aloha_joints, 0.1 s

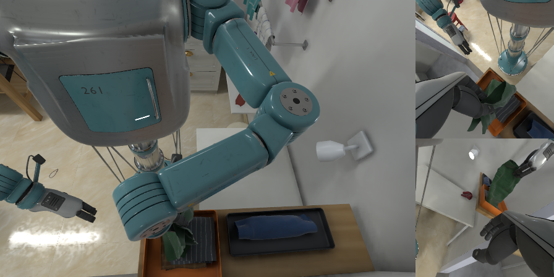R joints 17 60 -54 126 48 -41 -2, 304 -163 399, 4 7 -100, 53 85 8, 33, tips 15 23 125, 21 71 126, 4 71 125. L joints 85 21 -86 94 84 -92 -32, 420 103 562, 15 58 -80, 20 77 60, 0, tips 15 -35 126, 20 -48 125, 5 -46 125. Torso joints 598. Base. Camera 506 111 1079, -48 18 -86, 22 97 8
[1.475, 0.370, -1.498, 1.633, 1.474, -1.611, -0.566, 0.00, 0.015, -0.035, 0.126, 0.020, -0.048, 0.125, 0.005, -0.046, 0.125, 0.294, 1.051, -0.939, 2.191, 0.837, -0.707, -0.030, 0.34, 0.015, 0.023, 0.125, 0.021, 0.071, 0.126, 0.004, 0.071, 0.125, 0.598, 0.000, 0.000, 0.000]

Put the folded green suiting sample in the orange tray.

[1.459, 0.400, -1.499, 1.629, 1.468, -1.597, -0.583, 0.00, 0.017, -0.058, 0.117, 0.019, -0.035, 0.119, 0.005, -0.041, 0.122, 0.294, 1.051, -0.939, 2.191, 0.836, -0.707, -0.030, 0.34, 0.015, 0.023, 0.124, 0.021, 0.071, 0.125, 0.004, 0.071, 0.125, 0.598, 0.000, 0.000, 0.000]
